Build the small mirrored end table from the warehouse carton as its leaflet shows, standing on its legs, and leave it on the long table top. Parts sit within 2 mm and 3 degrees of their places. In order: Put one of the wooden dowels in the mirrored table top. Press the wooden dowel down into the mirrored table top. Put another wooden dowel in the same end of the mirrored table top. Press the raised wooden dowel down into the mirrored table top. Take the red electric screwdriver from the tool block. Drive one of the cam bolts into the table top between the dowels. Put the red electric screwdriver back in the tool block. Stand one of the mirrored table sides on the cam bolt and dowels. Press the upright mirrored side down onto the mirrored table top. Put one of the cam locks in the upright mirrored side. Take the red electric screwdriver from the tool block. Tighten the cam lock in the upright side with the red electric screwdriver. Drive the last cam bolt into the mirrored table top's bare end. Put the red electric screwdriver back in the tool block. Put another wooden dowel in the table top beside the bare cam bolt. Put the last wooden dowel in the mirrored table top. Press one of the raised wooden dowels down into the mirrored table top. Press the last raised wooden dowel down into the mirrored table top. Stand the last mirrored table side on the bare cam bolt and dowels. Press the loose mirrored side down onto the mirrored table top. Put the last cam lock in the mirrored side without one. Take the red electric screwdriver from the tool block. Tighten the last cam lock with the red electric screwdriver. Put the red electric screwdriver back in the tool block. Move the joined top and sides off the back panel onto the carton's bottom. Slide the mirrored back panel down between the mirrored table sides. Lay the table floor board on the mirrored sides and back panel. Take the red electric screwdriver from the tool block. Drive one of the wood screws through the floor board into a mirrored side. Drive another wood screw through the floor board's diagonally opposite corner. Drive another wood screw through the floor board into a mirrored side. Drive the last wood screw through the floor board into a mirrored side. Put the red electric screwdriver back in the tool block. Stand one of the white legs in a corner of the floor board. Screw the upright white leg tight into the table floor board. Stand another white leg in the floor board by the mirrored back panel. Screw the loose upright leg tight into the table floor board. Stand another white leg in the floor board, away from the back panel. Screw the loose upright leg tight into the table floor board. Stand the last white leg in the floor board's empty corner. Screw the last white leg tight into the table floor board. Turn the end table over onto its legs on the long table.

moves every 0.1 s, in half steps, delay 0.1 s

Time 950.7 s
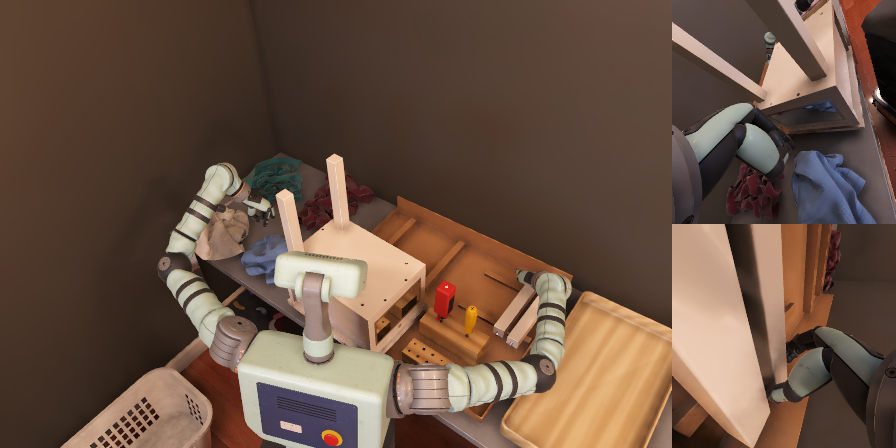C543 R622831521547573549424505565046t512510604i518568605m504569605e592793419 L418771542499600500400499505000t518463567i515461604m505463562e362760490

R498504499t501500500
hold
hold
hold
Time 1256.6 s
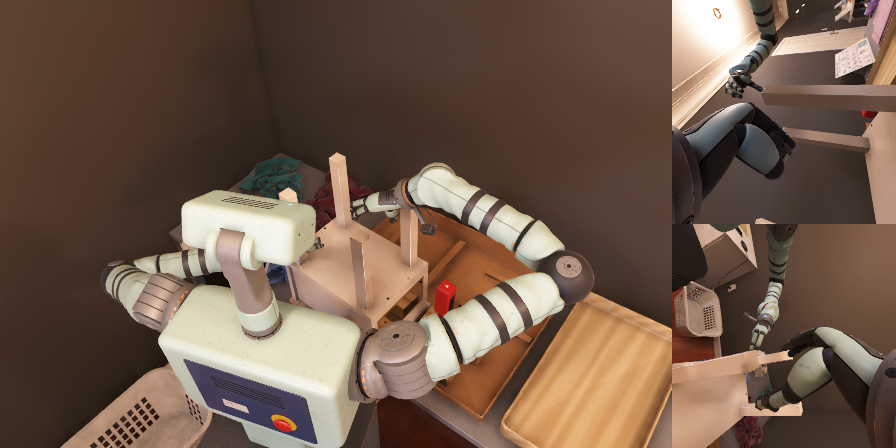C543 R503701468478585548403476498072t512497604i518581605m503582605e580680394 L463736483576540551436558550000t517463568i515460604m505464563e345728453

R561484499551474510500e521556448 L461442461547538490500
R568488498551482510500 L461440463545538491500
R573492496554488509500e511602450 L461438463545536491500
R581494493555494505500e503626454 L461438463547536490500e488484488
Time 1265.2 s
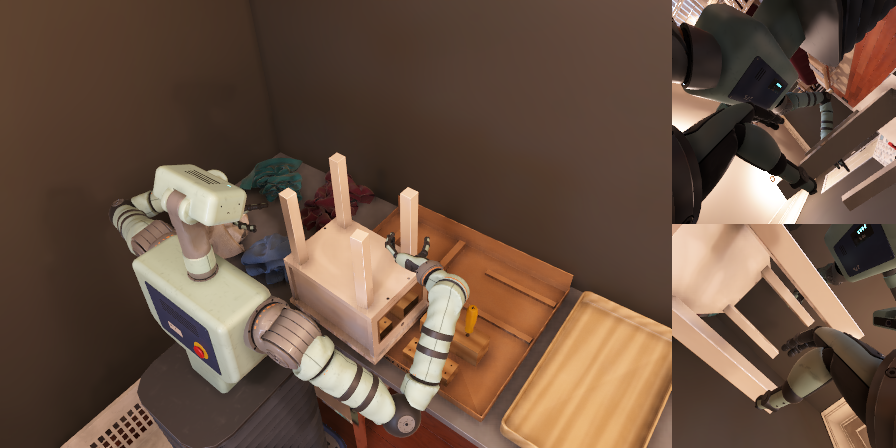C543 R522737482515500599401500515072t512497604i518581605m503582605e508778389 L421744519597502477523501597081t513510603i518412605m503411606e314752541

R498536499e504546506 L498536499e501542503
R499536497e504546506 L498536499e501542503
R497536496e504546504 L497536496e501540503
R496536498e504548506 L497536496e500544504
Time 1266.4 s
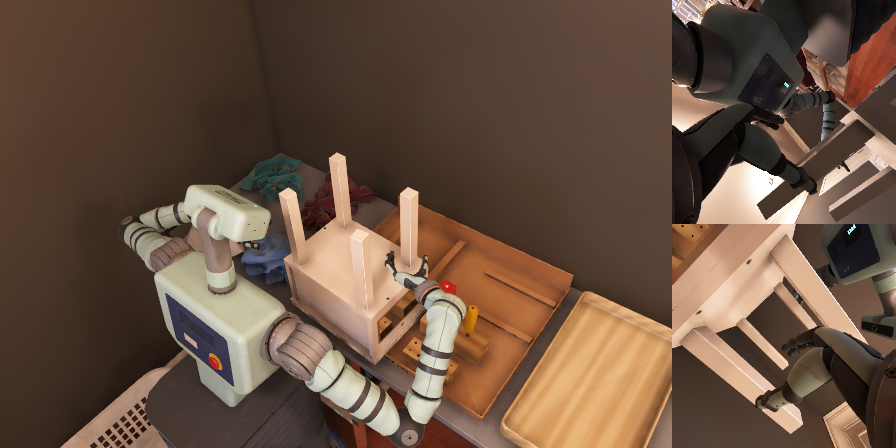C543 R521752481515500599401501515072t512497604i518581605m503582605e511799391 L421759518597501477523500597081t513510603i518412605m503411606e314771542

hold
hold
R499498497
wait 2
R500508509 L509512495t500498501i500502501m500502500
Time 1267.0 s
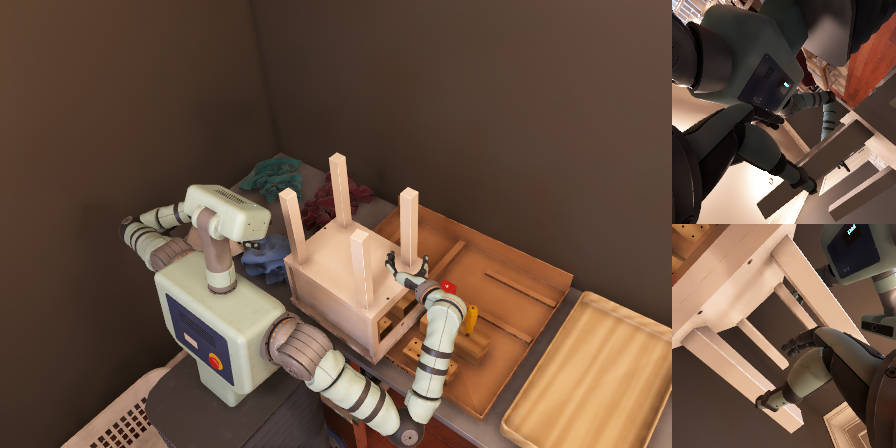C543 R521752481515500599401501515072t512497604i518581605m503582605e511799391 L421759519597501477523501597081t513510603i518412605m503411606e314771542

R500518522 L524528492501500498500t500496501i500505501m500505500
R500528536500498500500 L541546489t500495501
R503532544 L550558485501498498500t500495501i500504500m500504500
R501528538500498500500 L543550486m500504500
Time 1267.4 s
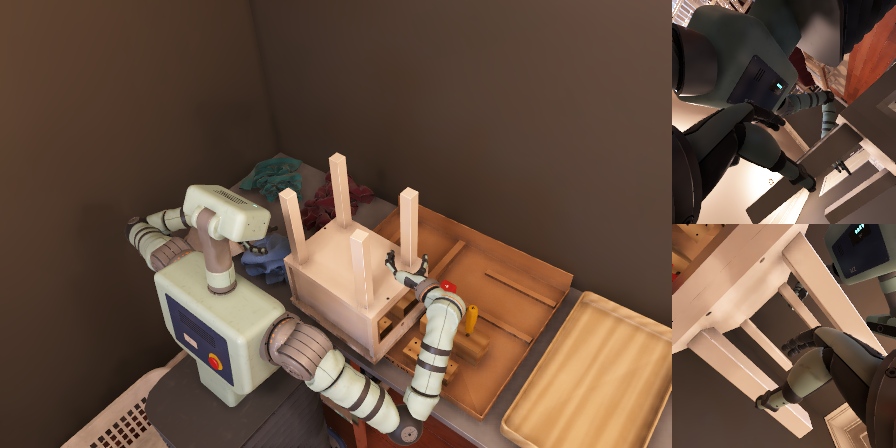C543 R522756486514500599401500514072t512497604i518581605m503582605e510801395 L426765517597500477523500597079t513507604i518416606m503415606e318775545

R499520524 L529534490t500499501i500499500m500499500
R497510510 L512518493t500491502i500506501m500503500
Lt500501500i500501500m500501500
L498500499500500500500t500495501i500505501m500502500
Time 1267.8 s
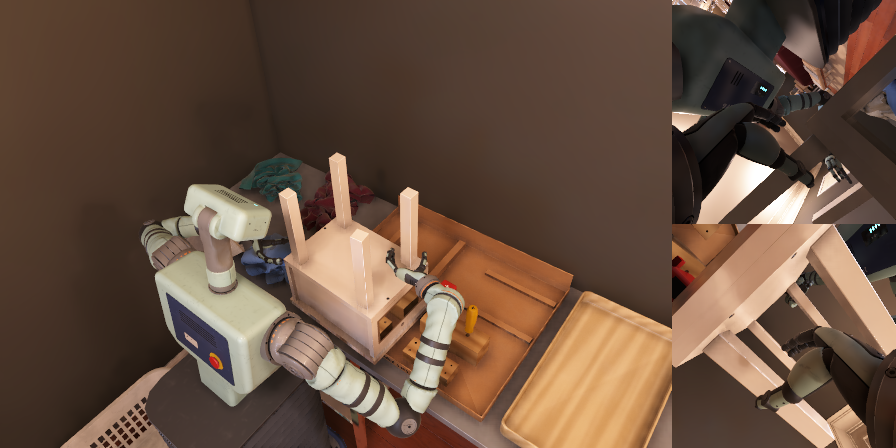C543 R522761493513500599401500513072t512497604i518581605m503582605e509804400 L433774515597499477523500597070t513501606i518420606m503417606e325781547

Lt500479501i500513501m500507500
R500498500 Lt501462497i499524499m500513499
Lt502463494i499524498m500513499
Lt500517498i500487499m500495500
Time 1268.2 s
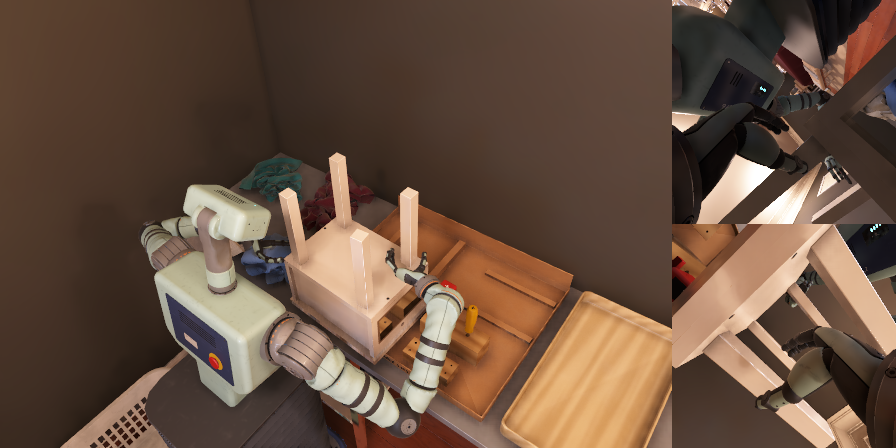C543 R522761493514500599401500514072t512497604i518581605m503582605e510804400 L434774515597499477523500597031t513476606i517438606m503427605e325781547

Lt499514500i501496500m500509501
Lt499520500i501492499m500503500
Lt499511498i500496498m500500499
Lt500515499i500487499m500489499
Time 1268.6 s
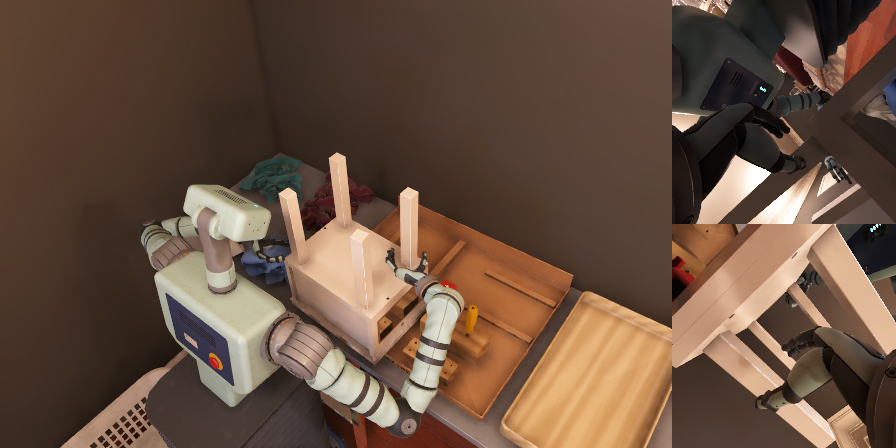C543 R522761493514500599401500514072t512497604i518581605m503582605e510804400 L433774515597499477523500597040t513486605i518434606m503432606e325781547

Lt500515500i500486500m500487500
Lt500510500
hold
hold
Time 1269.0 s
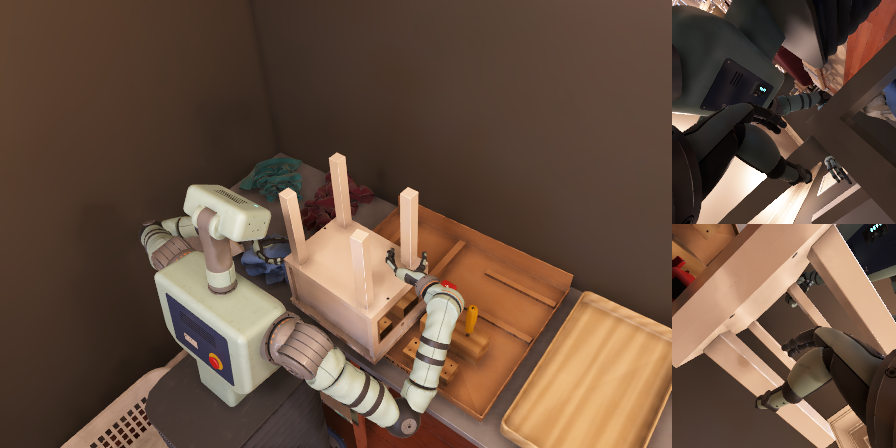C543 R522761493514500599401500514072t512497604i518581605m503582605e510804400 L434774515597499477523500597070t513502605i518419605m503420605e325781547

R501498507 L506496496
R503496517 L519496494
R504496529 L530498493499498502500
R504498538 L538498492
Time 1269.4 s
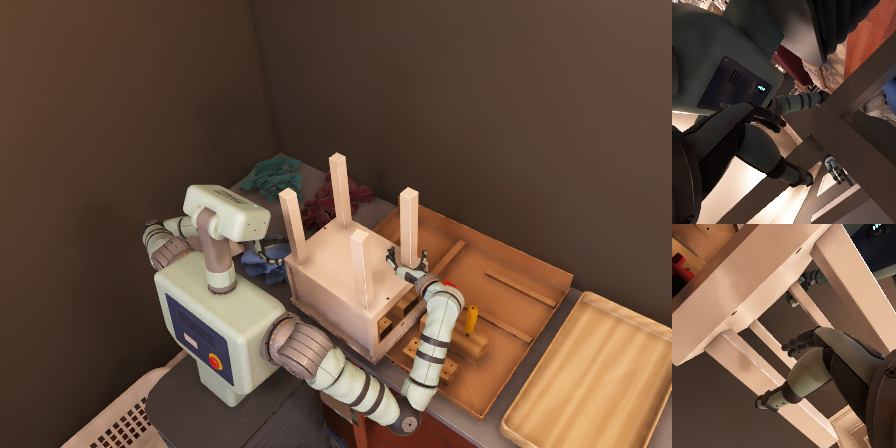C543 R522761495513500599401500513072t512497604i518581605m503582605e510804401 L436774515597499477523500597072t513503604i518418605m503419605e327781548

R505496545 L544498488
R505496549 L549496486
R506498547 L546496487
R504498542 L540498486
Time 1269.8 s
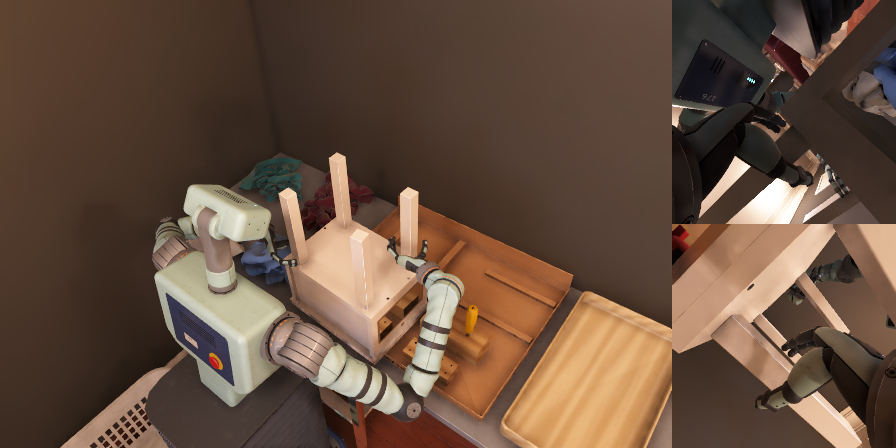C543 R524761505513500599401500513072t512497604i518581605m503582605e513803410 L446774513598500478522501598072t513503604i518418605m503419605e338784553

R503496530 L529498490
R501496516 L516496495
R499496506 L506498496
hold
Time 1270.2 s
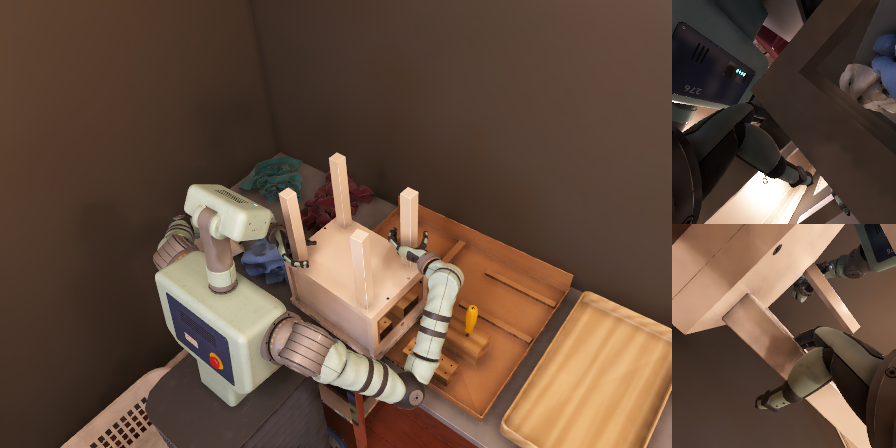C543 R525761512513500599401500513072t512497604i518581605m503582605e514802416 L453774511598500478522500598072t513503604i518418605m503419605e345785556

hold
L498496499
hold
Rt500506500i500495500m500495500 Lt500495500i500505500m500505500
hold
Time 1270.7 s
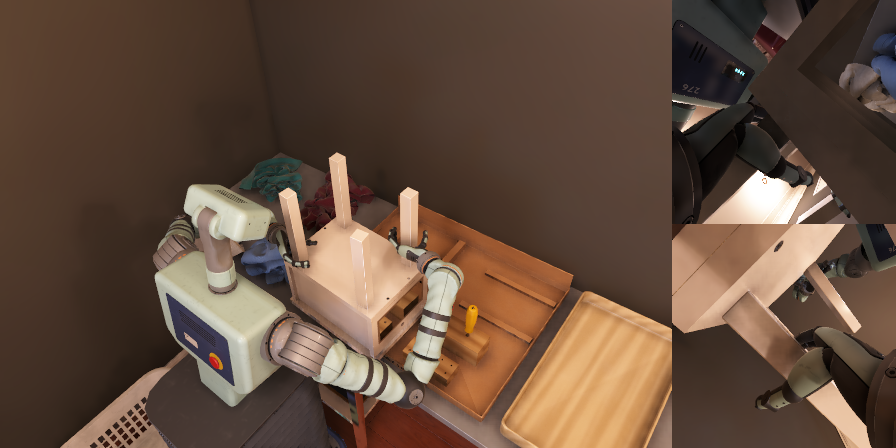C543 R525761512514500599401500514071t512497604i518581605m503582605e514802416 L453774511598500478522500598072t513503604i518419605m503419605e346785556

Rt500506500m500495500 Lt500495500m500505500
Rt500506500i500496500m500495500 Lt500495500i500504500m500505500
Rt500506500i500495500m500495500 Lt500495500i500505500m500505500
Rt500506500m500495500 Lt500495500m500505500
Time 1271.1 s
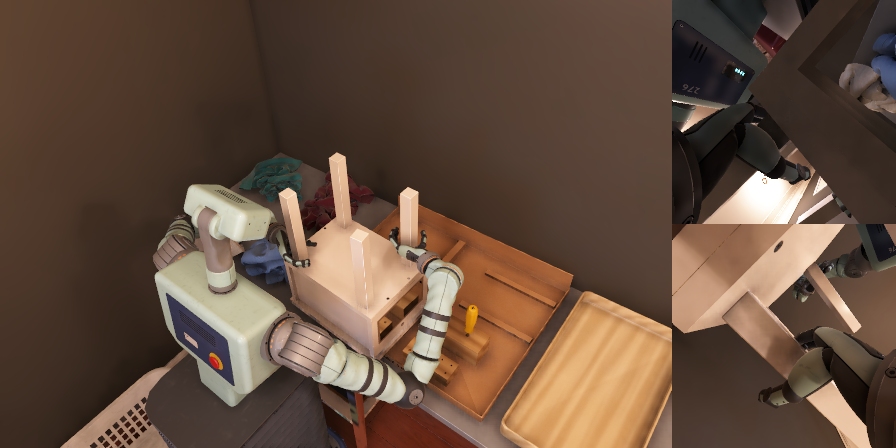C543 R525761512514500599401500514057t512505604i518575605m503575605e514802416 L453774511598500478522500598059t513497605i518425605m503425605e346785556

Rt500505500i500495500m500495500 Lt500495500i500505500m500505500
Rt500505500i500495500m500495500 Lt500496500i500505500m500505500
Rt500505500i500495500m500495500 Lt500496500i500505500m500505500
Ri500495500m500495500 Lt500496500i500505500m500505500
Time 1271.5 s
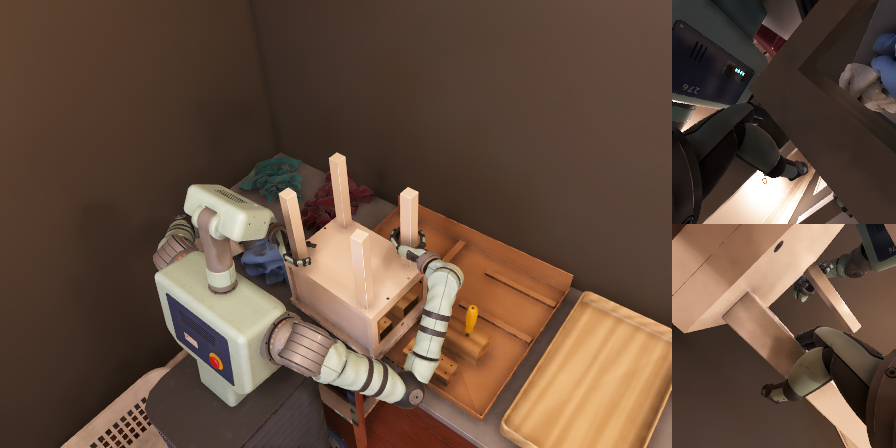C543 R525761512514500599401500514045t512511604i518569605m503569605e514802416 L453774511598500478522500598047t513491605i518431605m503432605e346785556

Rt500504500i500495500m500495500 Lt500496500i500505500m500505500
Rt500503500i500495500m500495500 Lt500496500i500505500m500505500
Rt500504500i500495500m500495500 Lt500496500i500505500m500505500
Ri500495500m500495500 Lt500496500i500505500m500505500
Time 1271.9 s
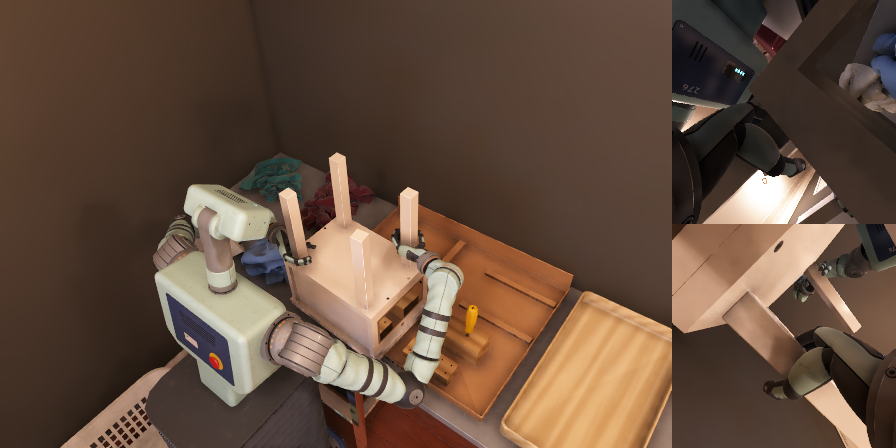C543 R525761512514500599401500514035t512516604i518563605m503563605e514802416 L453774511598500478522500598037t513487605i518437605m503438605e346785556

Rt500504500i500495500m500495500 Lt500496500i500505500m500505500
Rt500504500i499500500m500495500 Lt500496500i500505500m500505500
Rt500504500i500501500m500495500 Lt500496500i500505500m500505500
Rt500499500m500494500 Lt500495500i500506500m500506500
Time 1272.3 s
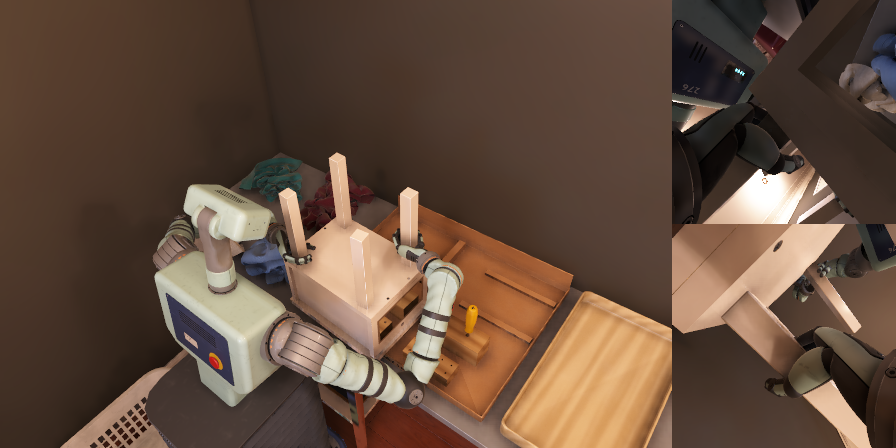C543 R525761512514500599401500514027t512519604i518560606m503557605e514802416 L453774511598500478522500598027t513482605i518443605m503444605e346785556

Rm500494500 Lt500495500i500501500m500506500
Rm500494500 Lt500495500m500506500
Rm500494500 Lt500501500m500506500
Rm500494500 Lm500506500
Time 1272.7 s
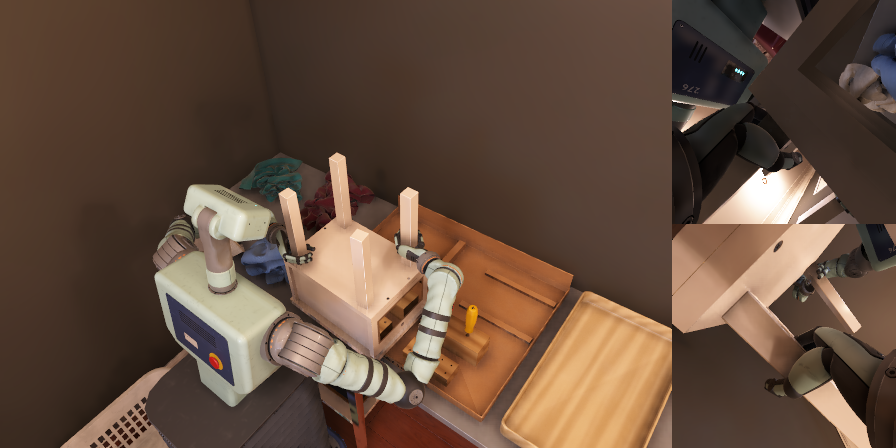C543 R525761512514500599401500514025t512518604i518561606m503550606e514802416 L453774511598500478522500598018t513478605i518444606m503451606e346785556

Rm500494500 Lm500506500
Rt501509499i500494499m500497498 Lt500490498i500506498m500503498
Rt503530490i499480494m501491494 Lt503469488i499519493m500508495
Rt506545475i499469486m501486490 Lt506454473i499530485m501513490
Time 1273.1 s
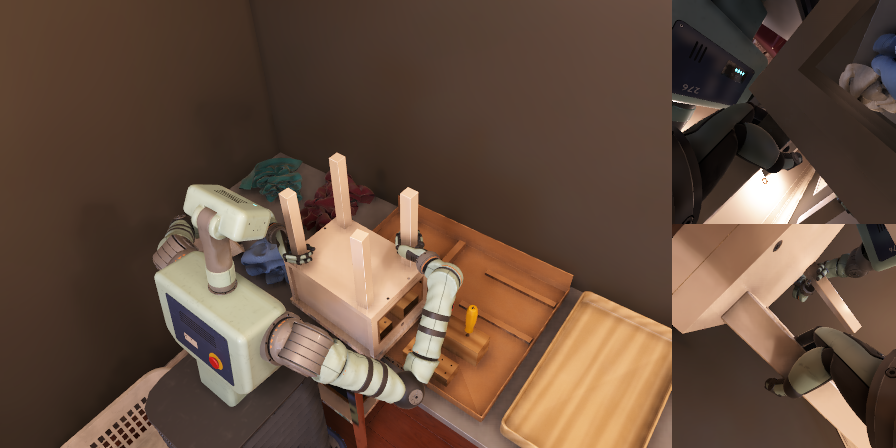C543 R525761512514500599401500514018t513521604i518558605m503545605e514802416 L453774511598500478522500598012t513476604i518447605m503456605e346785556

Rt507545470i499470485m501484490 Lt507457469i499530482m501515489
R497498496502500501500t506540473i499477488m500487492 Lt505468478i499527485
Rt506537476i500481492m500489494 Li499523488m501511495
Ri499484494m500491496 Li499522489m500509496
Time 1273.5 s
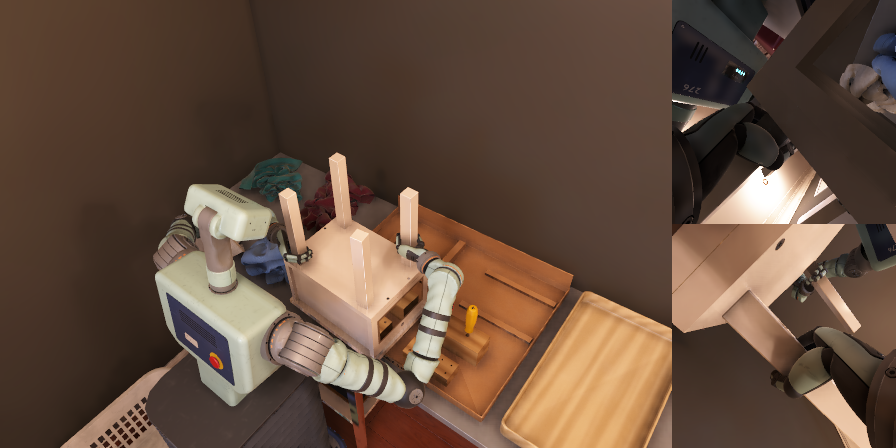C543 R525761513513500599401500513001t513529600i517546599m504539600e514802417 L454774511597500477523500597000t514463599i517455600m504462599e346785556

hold
hold
hold
R498496495 L496496498503498499500
R498494495t506539475m500490495 L496492498503500499500
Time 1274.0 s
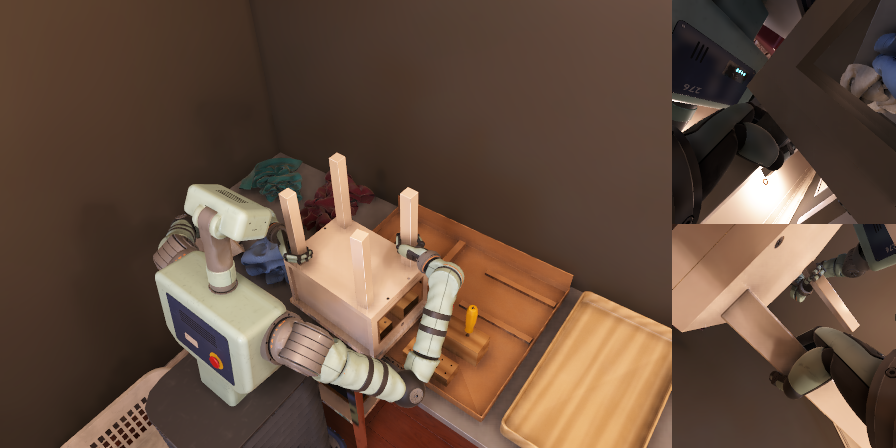C543 R525761513512500599401499512003t514528600i519547601m505540601e514802417 L454774511597500477523501597000t514464599i517454600m504461601e347785556

R496488494 L496486498500504500500
R496478494 L497478496500506500500
R496466494 L498466495503506499500t505467476i499522488
R492452494i497480490m500490494 L496456494502506501500
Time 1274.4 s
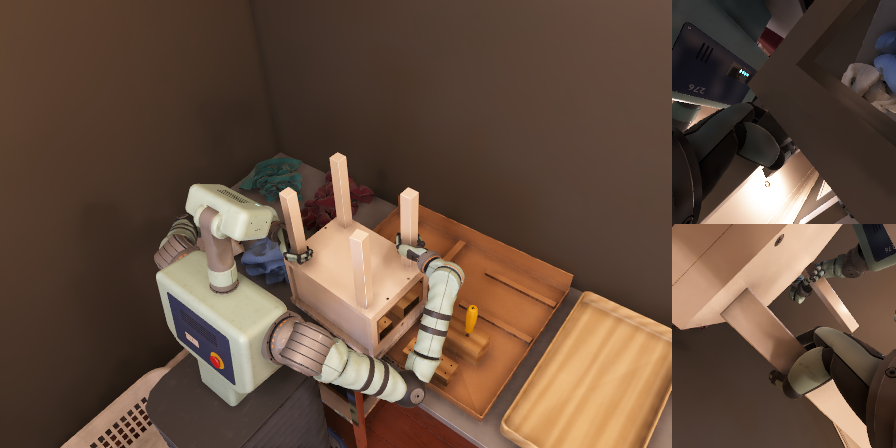C543 R525760513512500599401500512002t515529600i519547601m504539601e514801417 L454773511596500474526501596000t515464599i518455600m504462600e348785556

R489442495 L493440492
R491432496 L493432492
R492432498 L496438494
R494440499 L497446496
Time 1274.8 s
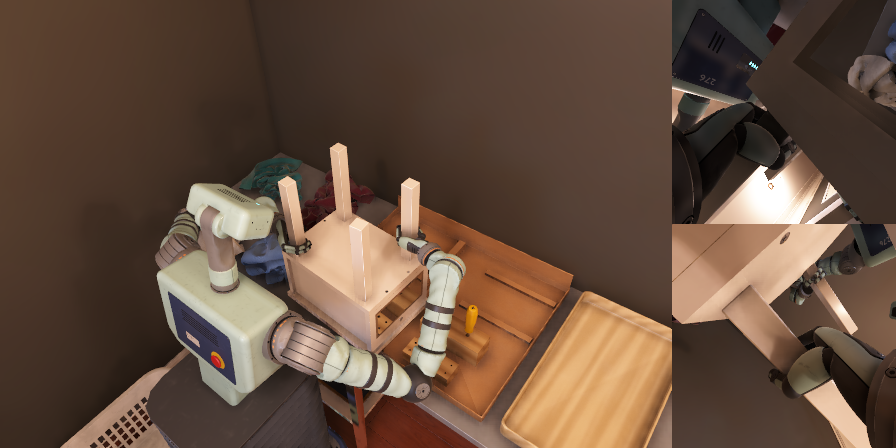C543 R525751512512498599401500512001t516529600i518546599m504538600e518797418 L454763511596499472528500596000t516464599i518455600m504462600e350780559

R494456499 L497456496
R495466497 L498468495
R493476496 L496478494
hold
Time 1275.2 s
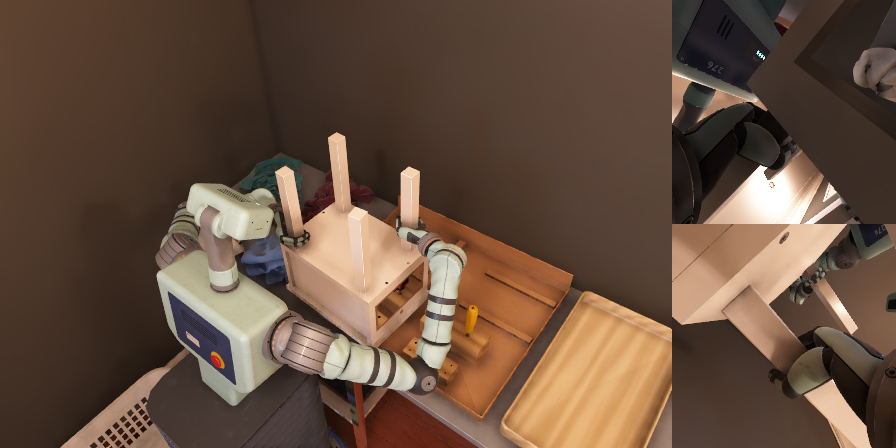C543 R525743512512498599401500512001t516529600i518546599m504538600e522791419 L454756511596499472528500596000t516464599i518455600m504462600e351776562

L496488496501502503500
hold
hold
hold
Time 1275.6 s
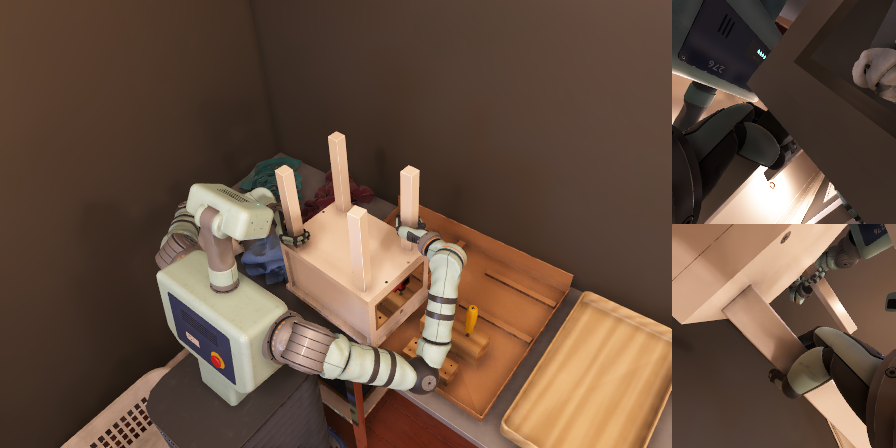C543 R525742512512498599401500512001t516529600i518546599m504538600e522791419 L454755511596499471529500596000t516464599i518455600m504462600e351776562

hold
hold
hold
hold
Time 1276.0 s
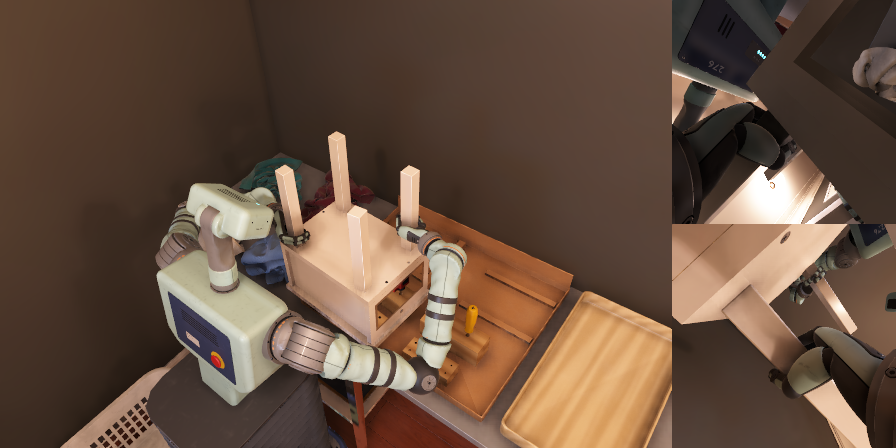C543 R525743512512498599401500512001t516529600i518546599m504538600e522791419 L454755511596499471529500596000t516464599i518455600m504462600e351776562

R493484496 L496486494
R493476496e505480503 L496478494e510482503
R491464496e502466501 L496468494e507468499
R491452496e500454500 L495456493e506456496
R489444495e499446502 L493448492501502503500e506448496
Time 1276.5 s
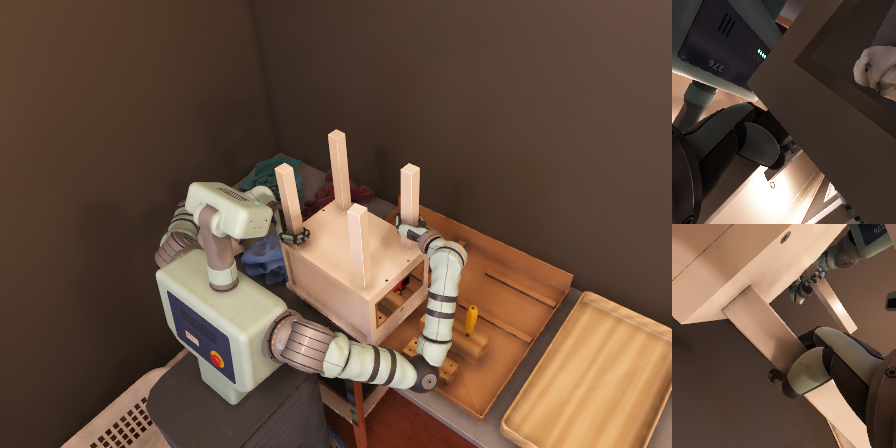C543 R525740512512498599401500512001t516529600i518546599m504538600e522789419 L454753511596499471529500596000t516464599i518455600m504462600e351773561

R491438496497504501500e501440503 L495440493e508444497
R492438498e501440503 L496440496e508444497
R494444499e498444504 L497446496e506448496
R494450499e496446503 L499450497e507450495
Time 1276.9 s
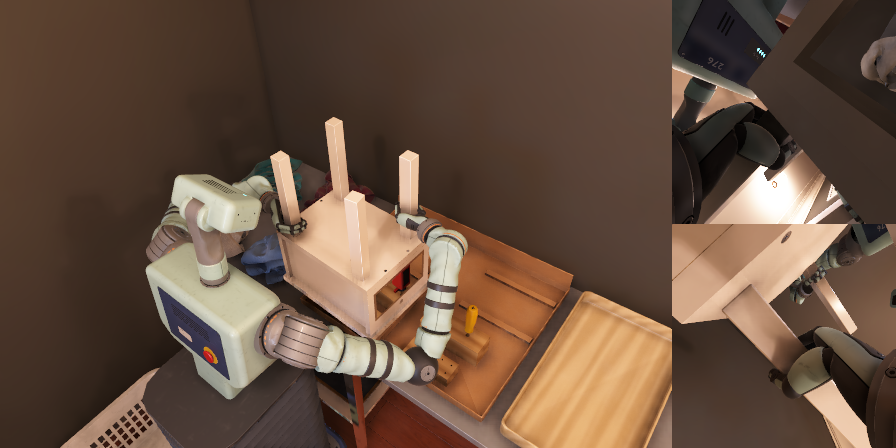C543 R524729512513497599401501513001t516529600i518546599m504538600e521778419 L453742510596498471529499596000t516464599i518455600m504462600e351763560

R495446497e497444501 L497448496e506446496
R493448496e496446503 L496450496e506448496
R493448496e496446503 L496450494e508448497
R492446498e498446504 L496448494e508448497
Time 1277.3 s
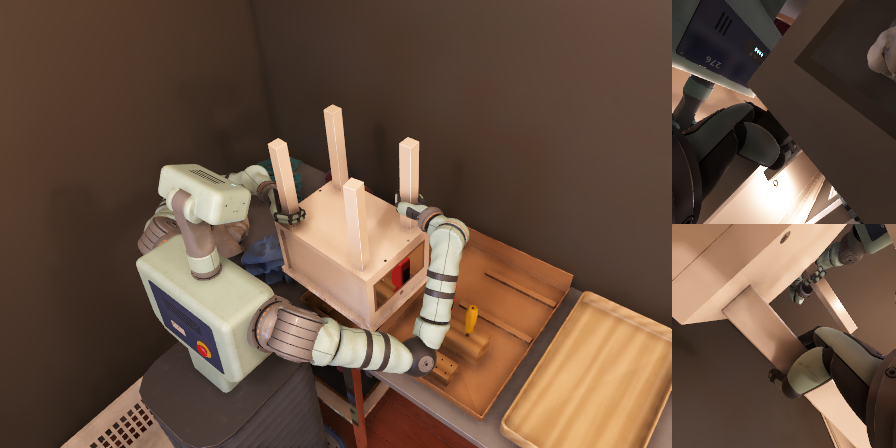C543 R525720512513497599401501513001t516529600i518546599m504538600e519768419 L453733510596498471529499596000t516464599i518455600m504462600e350753558

R492448498e498446504 L496450496e508450497
R494448499e498448504 L497450496e508450497
R494446499e500446504 L497448496e508448497
R492446498e500446504 L496448496e507448499
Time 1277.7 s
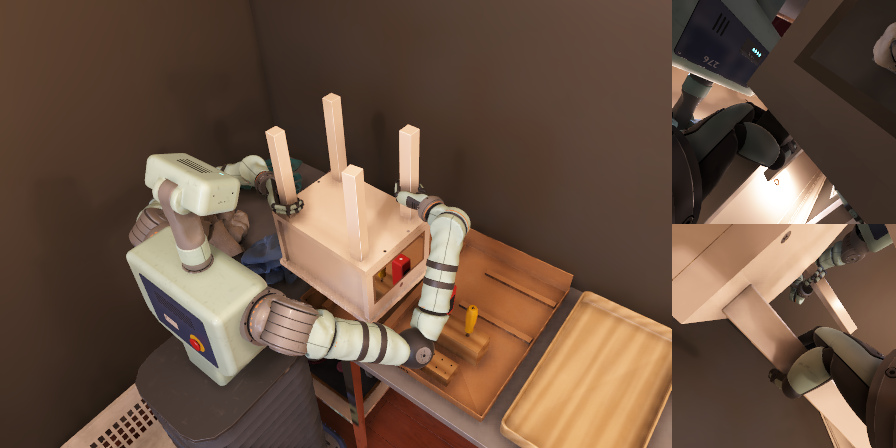C543 R525711512513497599401501513001t516529600i518546599m504538600e517758418 L454725510596498471529500596000t516464599i518455600m504462600e350744556

R492450498e498450504 L496452496e507450499
R492450498e500448504 L496450496e509450500
R493450496e500448504 L496450496e509450500
R493450496e500450504 L496450494e509450500
